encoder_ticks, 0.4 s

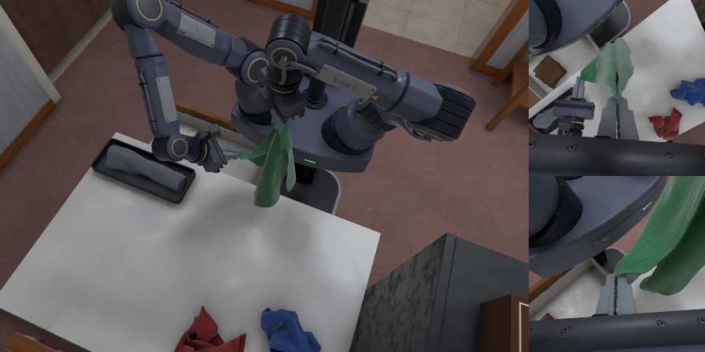R joints 33 35 30 114 -4 70 -131, 286 -150 1004, -55 50 -66, 67 74 0, 2. L joints -7 38 77 82 -40 108 -141, 318 -25 1270, 0 0 -100, 67 74 0, 2. Torso joints 590. Base. Camera 800 98 1940, -45 -13 -88, -36 93 5
2419,2443,2391,3351,2007,2845,559,2,1974,2485,2921,2983,1589,3274,442,2,590,0,0,2048

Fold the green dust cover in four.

2415,2367,2397,3375,2033,2816,610,0,2004,2407,2856,3010,1645,3233,550,0,589,0,0,2048
